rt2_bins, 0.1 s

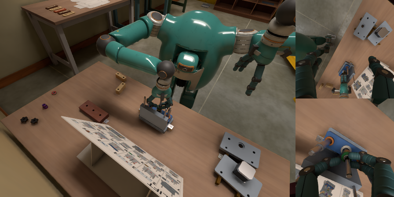R 396 -68 99, 1 0 -100, -35 94 0, 15, tips 0 -17 130, 12 15 130, -12 15 131. L 319 224 333, 0 0 -100, 98 21 -1, 120, tips 0 70 147, 12 -67 148, -12 -68 148. Base. Camera 851 4 682, -63 -19 -75, -34 94 6

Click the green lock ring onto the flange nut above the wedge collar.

0 128 128 128 128 128 128 222 128 128 128 128 128 128 128 128 128 128 128 128 128 128 128 0 128 129 128 128 128 128 128 128 128 128 128 128
